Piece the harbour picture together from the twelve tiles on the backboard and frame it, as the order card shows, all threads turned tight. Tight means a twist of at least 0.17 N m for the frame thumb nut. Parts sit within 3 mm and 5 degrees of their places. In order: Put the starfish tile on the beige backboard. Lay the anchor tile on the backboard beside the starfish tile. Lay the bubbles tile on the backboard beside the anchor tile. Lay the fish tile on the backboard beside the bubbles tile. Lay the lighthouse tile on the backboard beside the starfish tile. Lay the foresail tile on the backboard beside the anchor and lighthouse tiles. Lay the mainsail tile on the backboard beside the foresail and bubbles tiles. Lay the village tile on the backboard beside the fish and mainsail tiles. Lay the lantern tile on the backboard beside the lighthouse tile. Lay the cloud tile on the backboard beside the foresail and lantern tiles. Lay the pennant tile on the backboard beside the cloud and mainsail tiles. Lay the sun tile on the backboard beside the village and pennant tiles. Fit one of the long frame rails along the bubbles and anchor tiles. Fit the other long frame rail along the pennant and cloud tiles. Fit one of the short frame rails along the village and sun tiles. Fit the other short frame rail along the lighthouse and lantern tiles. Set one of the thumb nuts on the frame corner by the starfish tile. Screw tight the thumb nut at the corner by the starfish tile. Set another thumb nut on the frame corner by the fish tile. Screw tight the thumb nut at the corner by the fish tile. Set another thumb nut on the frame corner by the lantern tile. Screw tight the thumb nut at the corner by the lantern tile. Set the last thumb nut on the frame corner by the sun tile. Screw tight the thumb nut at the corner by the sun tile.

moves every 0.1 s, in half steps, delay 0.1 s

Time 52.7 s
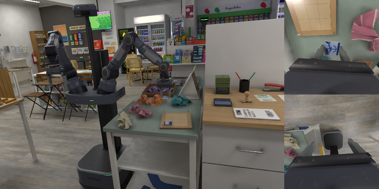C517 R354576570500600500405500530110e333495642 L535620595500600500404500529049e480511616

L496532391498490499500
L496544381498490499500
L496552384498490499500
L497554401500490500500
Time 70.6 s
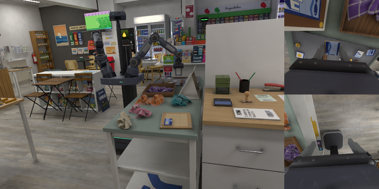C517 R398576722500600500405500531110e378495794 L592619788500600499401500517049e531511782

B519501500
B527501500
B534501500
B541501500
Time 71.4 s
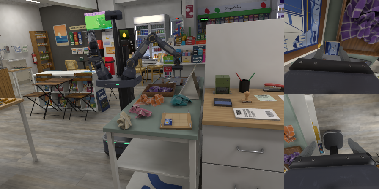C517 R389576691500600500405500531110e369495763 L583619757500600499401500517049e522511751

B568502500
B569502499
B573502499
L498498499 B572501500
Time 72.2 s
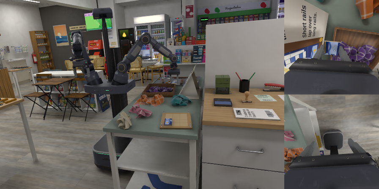C517 R372576633500600500405500531110e351495706 L566619699500600500401500517049e504511693

B567501499
B563501499
B558502500
B554502500
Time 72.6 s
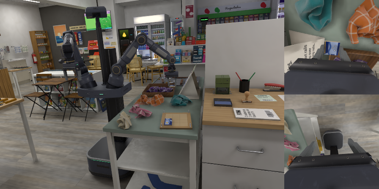C517 R364576610500600500405500531110e345495686 L558619676500600500401500517049e498511673

B547501500
B541501500
B534501500
B527501500
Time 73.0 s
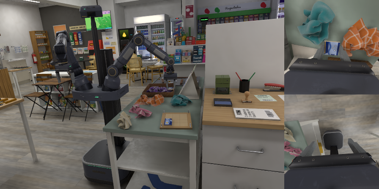C517 R358576590500600500405500531110e338495663 L552619655500600500401500517049e491511650

B520500500
B512500500
hold
hold
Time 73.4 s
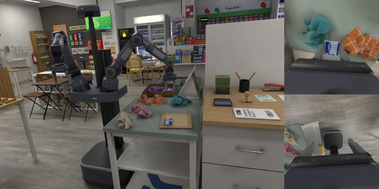C517 R357576584500600500405500531110e336495657 L551619650500600500401500517049e490511644

hold
hold
hold
hold
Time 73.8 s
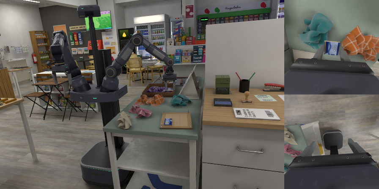C517 R357576584500600500405500531110e337495657 L551619650500600500401500517049e490511644

hold
L498498496
L496498485
L491498463
L486496438
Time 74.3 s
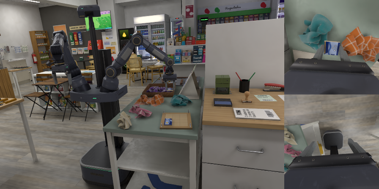C517 R357576584500600500405500531110e337495657 L550619648500600499401500517049e489511643

L484498412
L482504394
L479510385
L477514381
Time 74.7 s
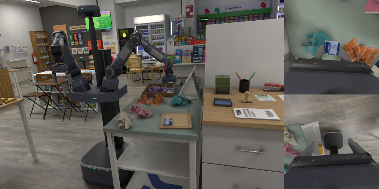C517 R357576584500600500405500531110e337495657 L548619631500600500401500517049e487511638

L478518382
L479522385
L479528385
L477534383
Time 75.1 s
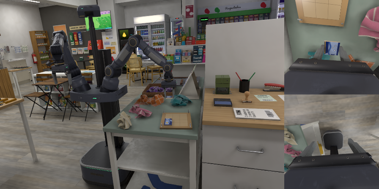C517 R357576584500600500405500531110e337495657 L543623606500600500401500517049e487515629

L480538387
L480540390
L482540401
L485534422
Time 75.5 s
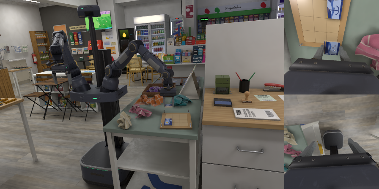C517 R357576584500600500405500531110e337495657 L539632581500600500401500517049e487525616

L491520453
L494508477
hold
L498500499
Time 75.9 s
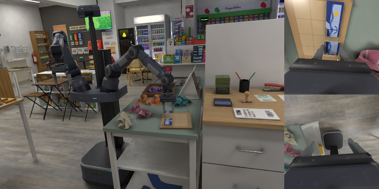C517 R357576584500600500405500531110e337495657 L537637569500600500401500517049e487532609

hold
hold
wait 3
L499498504
L499502504
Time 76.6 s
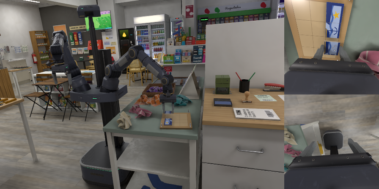C517 R357576584500600500405500531110e337495657 L537637568500600499401500517049e487532609

L499510504
L499520502
L499526502
L499526502
